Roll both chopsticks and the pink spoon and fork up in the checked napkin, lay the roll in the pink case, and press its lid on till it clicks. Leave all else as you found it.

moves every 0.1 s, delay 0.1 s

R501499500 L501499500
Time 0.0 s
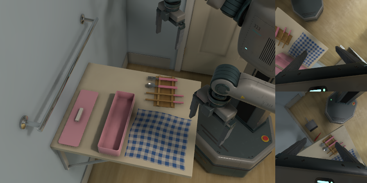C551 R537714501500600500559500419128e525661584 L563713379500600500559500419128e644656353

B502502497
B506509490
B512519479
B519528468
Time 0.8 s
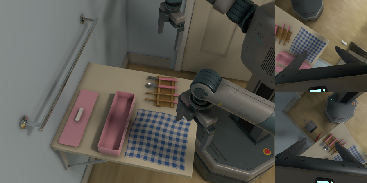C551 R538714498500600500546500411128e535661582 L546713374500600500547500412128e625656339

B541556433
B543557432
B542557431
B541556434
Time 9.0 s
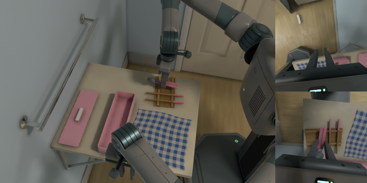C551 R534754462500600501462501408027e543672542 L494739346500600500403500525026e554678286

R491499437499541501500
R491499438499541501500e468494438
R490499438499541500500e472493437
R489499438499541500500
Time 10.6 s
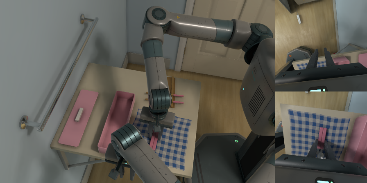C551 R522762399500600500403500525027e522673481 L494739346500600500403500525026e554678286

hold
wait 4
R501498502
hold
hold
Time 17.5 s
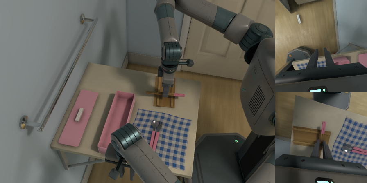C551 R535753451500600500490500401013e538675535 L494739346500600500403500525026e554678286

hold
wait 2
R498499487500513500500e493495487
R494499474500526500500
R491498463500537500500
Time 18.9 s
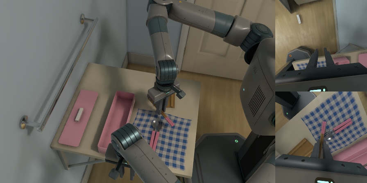C551 R528752422500600501411500455013e525669503 L494739346500600500403500525026e554678286

R491498460499541500500
R490499460500541500500
R491503461500540501500
R493511469500532501500
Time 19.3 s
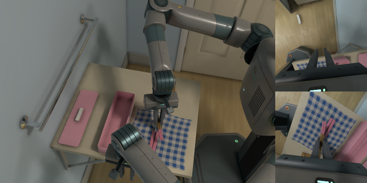C551 R524752408501600501400501500013e523668489 L494739346500600500403500525026e554678286

R496519479499522501500
R498522490499512501500
R500520497
R500514500
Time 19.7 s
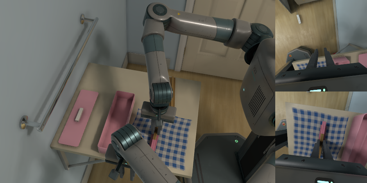C551 R522758401500600500403500525013e522672484 L494739346500600500403500525026e554678286

R501508501
hold
hold
hold
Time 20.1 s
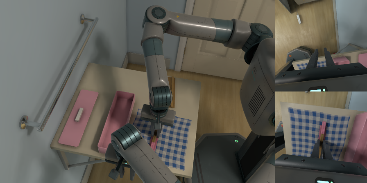C551 R522761401500600500403500526013e522673483 L494739346500600500403500525026e554678286

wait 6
R501499501500500500510 L502503516
R501497502500500500513 L502507532
R500484504 L503510545
R497472509 L502511549
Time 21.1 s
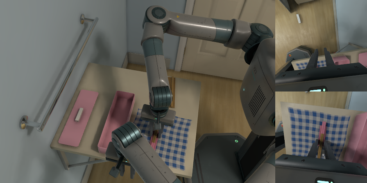C551 R522761401500600500403500526026e522673483 L494740350500600500403500525026e552678287

R490471522 L503511548
R483481537 L504511548
R476491549e507496547 L504512548
R472497555 L502512547e478504533
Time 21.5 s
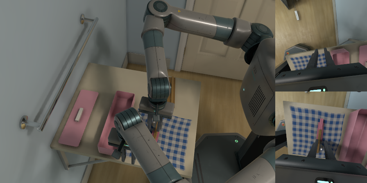C551 R518753408499600500403499526026e524669494 L495745367500600500403500525026e543680299

R472499556 L501516541
R473502552 L499521532
R478511541 L498529520
R483519528 L496532511
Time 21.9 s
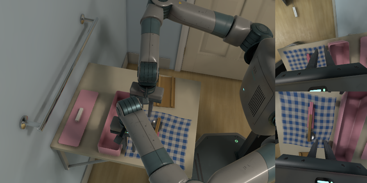C551 R509753426500600500403500526026e527670509 L495751380500600500403500525026e538683307

R490519515 L497525505
R495512507 L498515502
hold
L501501500
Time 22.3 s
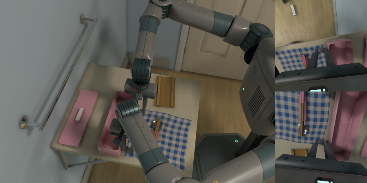C551 R505759432500600500403500526026e527673512 L494759382500600500403500525026e537687309

hold
hold
hold
hold
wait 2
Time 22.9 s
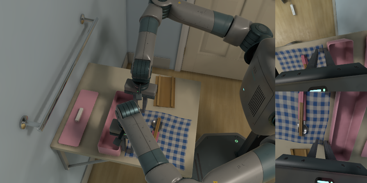C551 R506759432500600500403500526026e527673512 L494759382500600500403500525026e537687309

hold
R501506499 L501505500
R501512500 L501511500
R501515500 L501515500
R501513500 L501513500
R501508500 L501508500
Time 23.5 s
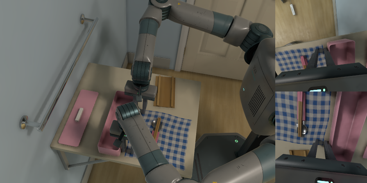C551 R506762432500600500403500526026e527676512 L494763382500600500403500525026e537690309

R501504500500500500493 L501503500500500500493
L501502500
R500502500500500500493 L500502500500500500493
R500503500 L500503500
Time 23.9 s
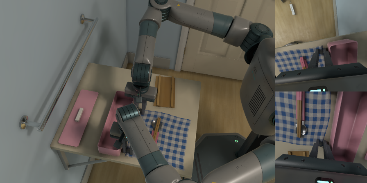C551 R506764432500600500403500526012e527677512 L494764382500600500403500525012e536690309

R500503501500500500496 L500503500500500500496
hold
R500502501
L500502500
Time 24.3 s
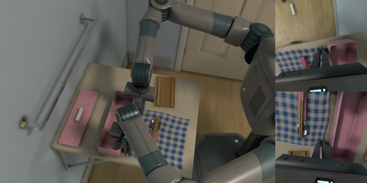C551 R506764432500600500403500526008e527677512 L494764382500600500403500525008e536690309

R500501501 L501501500
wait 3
R505492499 L506491499
R511483498 L512481497e503487495
R518475496500500501495 L521473495
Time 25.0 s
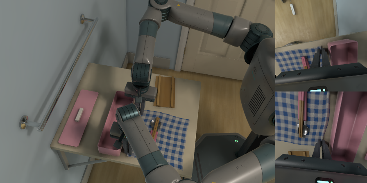C551 R507762431500600500403500526008e527676512 L495762382500600500403500525008e537689308

R524473495 L527471494
R529477494 L534475492
R532481492e502484497 L538480491
R535486491 L540488490
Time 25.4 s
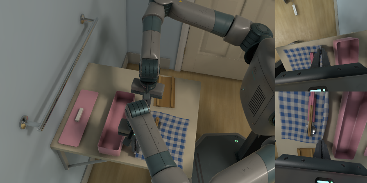C551 R515754429499600500403499526002e528670512 L505754379499600500403499525008e540684302

R537490491500500499500 L540496490
R537496491 L536505491
R536501492 L530513493
R531509493 L522520495
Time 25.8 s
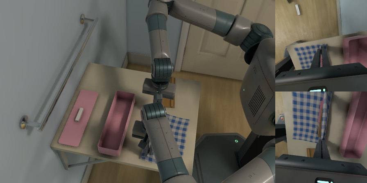C551 R527752426500600500403499526002e528667509 L517754376499600500403499525008e545684296

R525515494 L514524497e503511495
R517521496 L508519499e501508498
R511522498 L504512500e500507499
R507517499 Le499504501
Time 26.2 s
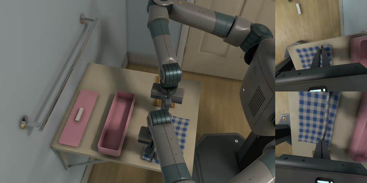C551 R533758424500600500403500526002e526670506 L520761375500600500403500525008e545687294

R504510500
hold
R501502501
hold
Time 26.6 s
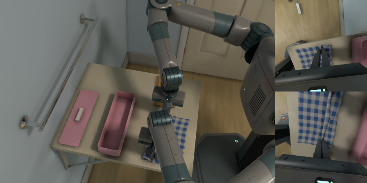C551 R534761424500600500403500526002e525672505 L520761375500600500403500525008e545688294

hold
hold
hold
R501499500500500500518 L501499500500500500512
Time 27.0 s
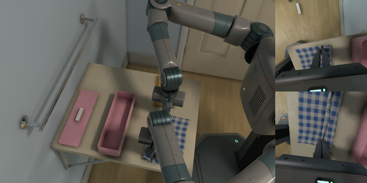C551 R534761424500600500403500526002e525672505 L520761375500600500403500525008e545688294

hold
hold
hold
R501492501 L501492501
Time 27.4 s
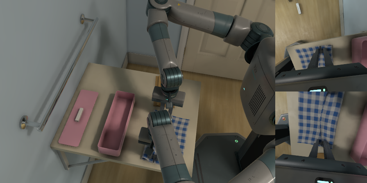C551 R534761424500600500403500526020e525672505 L520761375500600500403500525020e545688294

R501479501 L502478501
R507472499500500501506 L509471499500500500507
R518474496 L521474495
R531483493 L533484491
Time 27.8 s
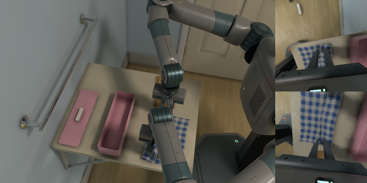C551 R536754424499600500403499526026e526667505 L522754375500600500403500525027e546684293

R541492490 L543492489
R544498489e496494477 L547498489
R544503489e495497474 L548502489
R538508491e495501475 L542508490
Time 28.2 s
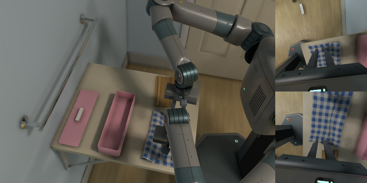C551 R549753420499600500403499526026e525664498 L537753371499600500403499525027e551683287

R530516494500500499500e494510480 L533516493
R520518496e495513484 L522519496
R511515498 L512515498
L506507500
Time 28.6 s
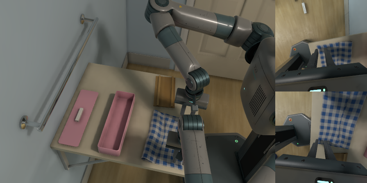C551 R557758418500600500403500526026e523667492 L545758368500600500403500525027e554687285

R503502501
hold
hold
hold
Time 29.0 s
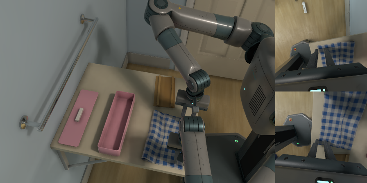C551 R557759418500600500403500526026e523668491 L546759368500600500403500525027e554687284

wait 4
L500499502
hold
hold
hold
R501500501
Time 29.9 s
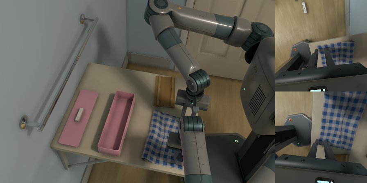C551 R557759418500600500403500526026e523668491 L546759369500600500403500525027e553687285

R501501501 L501500500
R501506501 L501506500
R501512501 L501512500
R501514501 L501515501
R500513501 L501513501
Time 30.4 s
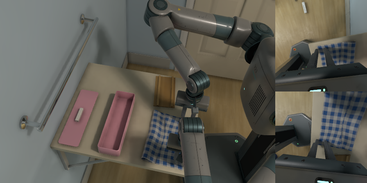C551 R557762418500600500403500526026e523670491 L546762368500600500403500525027e554689285

R500508501 L501508501
R501504501500500500493 L501503501500500500492
L501501501
R501502501500500500490 L501502501500500500490
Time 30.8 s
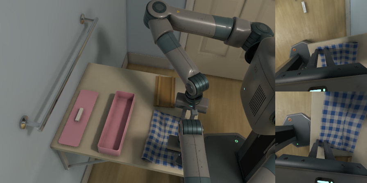C551 R557764418500600500403500526019e522672491 L546764369500600500403500525019e553690285

L501503501500500500493
R500503501500500500496 L501503501500500500492
hold
R500502501500500500495 L501502501500500500495
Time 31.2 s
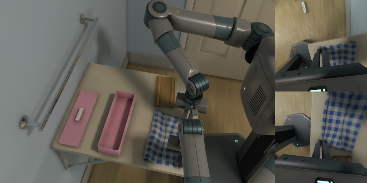C551 R557764418500600500403500526008e522672491 L546764369500600500403500525009e553691285

hold
R501501501 L501501500
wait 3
R495489502 L495488502
R489477504 L489476504
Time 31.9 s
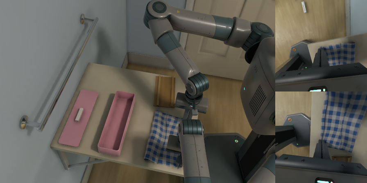C551 R557764418500600500403500526002e523672491 L546764369500600500403500525002e553690285

R481468506 L480467506e494475508
R477467508 L475467508
R470470509e509480525 L467470510
R463474510 L461474511
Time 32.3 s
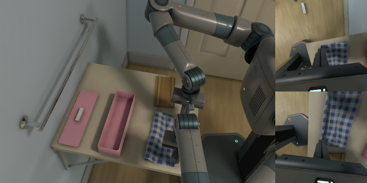C551 R551754420500600500403500526002e525665498 L539754370500600500403500525002e551683287

R459479511 L456478512
R457484512 L455484512
R456492512 L454492513
R456499513 L454499512
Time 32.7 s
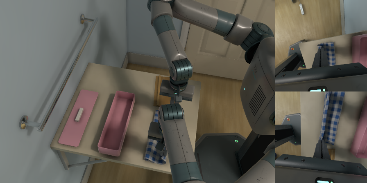C551 R538748423501600500403500526002e528663506 L525748374501600500403501525002e547680294

R458508512 L455508512
R461515511 L458514511
R468521509 L465521509
R475526507e497518503 L473526508
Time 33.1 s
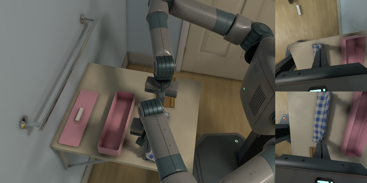C551 R523750427501600500403501526002e528668510 L510750378501600500403501525002e541683301

R483529505e497517502 L482529505
R489529503 L489529503
R494521501 L494522502
R498512501 L497513501
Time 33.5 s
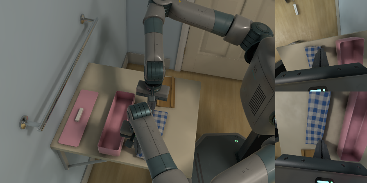C551 R517760429500600500403500526002e527673511 L503760380501600500403501525002e539688303

R500504500
hold
hold
hold
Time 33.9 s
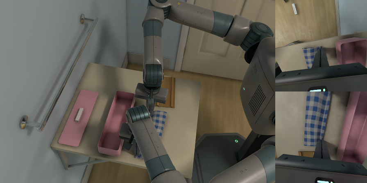C551 R517762429500600500403500526002e527674511 L503762380500600500403500525002e539689304

hold
R501499500500500500518 L501499500500500500518
hold
hold
hold
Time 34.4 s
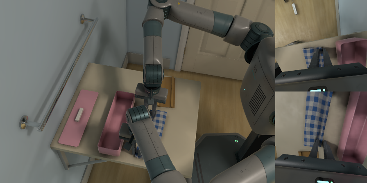C551 R517762429500600500403500526020e527674511 L503762380500600500403500525020e539689303

R501492501e500502499 L501488501e499491501
R501480501e502491501 L501469501
R501470499500500500540e503484501 L498452500500499501540
R502467496500500500540e503480498 L494446499501497501540
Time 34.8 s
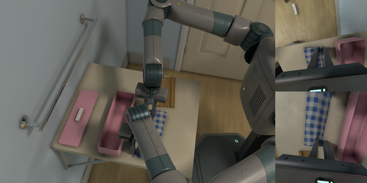C551 R517759429500600500403500526020e527671511 L503757380500600500403500525034e540684303

R504474490500500500540 L483456496503489502540
R505483482500500500514 L467472493506479504532
R505491476 L453487490509469505500
R506496472 L444495489511464507500
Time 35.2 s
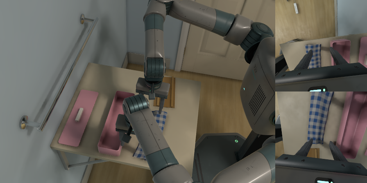C551 R518751425500600500403500526074e527667507 L496744379497600504401496511092e541679302

R507498470 L440499487511462507500e501509497
R508499470 L440500487511461508500e499509500
R507499470 L439499487511461508500e498507502
R507499471 L439499487511461508500e496507506
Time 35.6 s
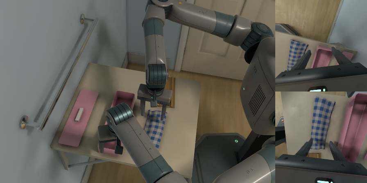C551 R520750415500600501403500526074e524666497 L476743375486598513406491467092e541682302

R507499471 L438499487511462508500
R507500471 L439499486511462508500
R506502475 L438498486511462508500
R505506481 L439498486511461508500
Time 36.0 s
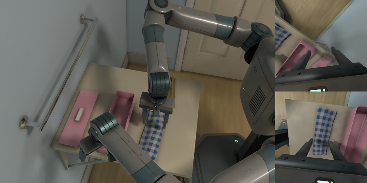C551 R521750406500600501403500526074e523667487 L456743370472595516430491430092e539684305

R504509488 L439499486511461508500
R502507494 L440499486511461509500e487506525
R501504498 L451499488509468508500
R501501500 L469498493505480505500
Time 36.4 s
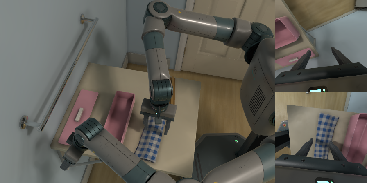C551 R522753401500600501403500526074e523669484 L435743365458590513467498406092e535686312

L486498497502491503500
hold
hold
hold
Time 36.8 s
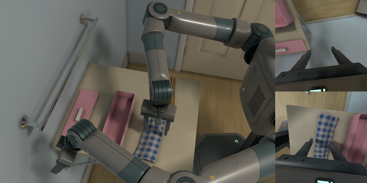C551 R522753401500600500403500526074e523669484 L429743364454588510479501402092e534686314

R501511502e498506500
R501521503e497512500
R502528503e496517500
R501526502e497517499 L501499501
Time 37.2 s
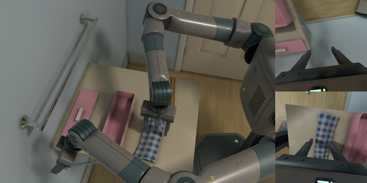C551 R522757401500600500403500526074e522671484 L429743364454588510479500402092e534686314

R501518501
R501509501499500501481
R501502500
R501500500500500500478
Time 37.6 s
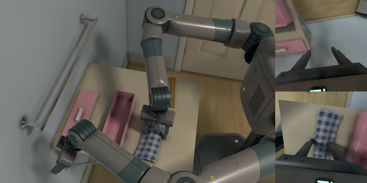C551 R522763402500600500403500526055e521674484 L429743364454588510479500402092e534686314

hold
R500499499
hold
hold
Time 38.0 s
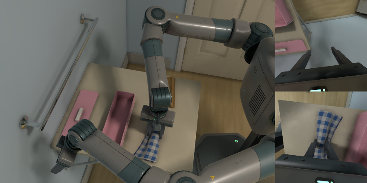C551 R522763401500600500403500526038e521674483 L429743364454588510479500402092e534686314

hold
R501499500500500500494
hold
R501499500500500500494
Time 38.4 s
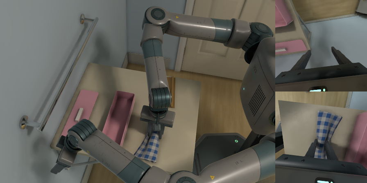C551 R522763401500600500403500526032e521674483 L429743364454588510479500402092e534686314

R501499500
R501500500500500500494
hold
R501499501499500500494
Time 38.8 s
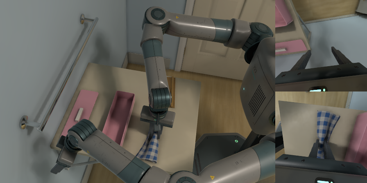C551 R522763401500600500403500526020e521674483 L429743364454588510479500402092e534686314

R501499501
R501499501500500501494
hold
hold
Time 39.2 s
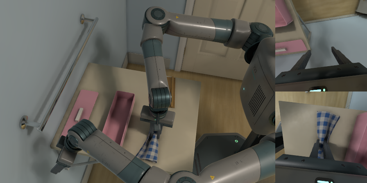C551 R522763401500600500403500526017e521674483 L429743364454588510479500402092e534686314

R501499501500500500500
hold
hold
hold
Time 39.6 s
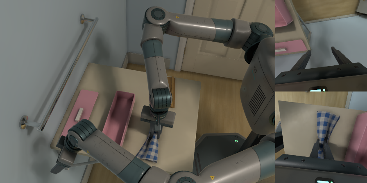C551 R522763401500600500403500526017e521674483 L429743364454588510479500402092e534686314

R501492500
R501482501
R500465501
R500451501
